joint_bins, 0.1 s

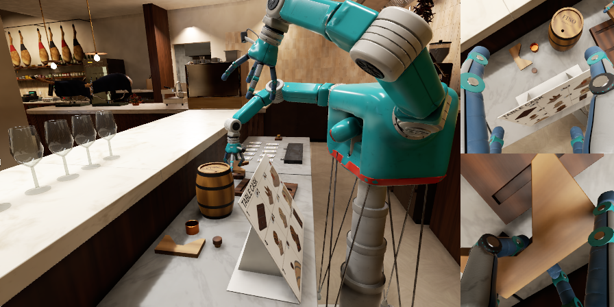R joints 87 56 -112 76 109 -57 39, 532 -358 102, 0 -1 -100, 98 -18 0, 30, tips 0 -21 122, 84 0 118, 0 22 122, -83 0 118. L joints 109 67 -64 99 -74 87 -28, 474 185 522, 41 -25 -88, -5 -97 25, 126, tips 0 73 123, 73 0 123, 0 -73 123, -73 0 123. Torso joints 504. Base. Camera 514 957 555, 3 -96 -28, -100 -2 -4

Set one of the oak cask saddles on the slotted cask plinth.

128 128 128 127 128 128 127 32 128 128 128 128 128 128 128 128 128 128 128 128 128 128 128 127 128 128 127 255 128 128 128 128 128 128 128 128 128 128 128 128 128 128 129 122
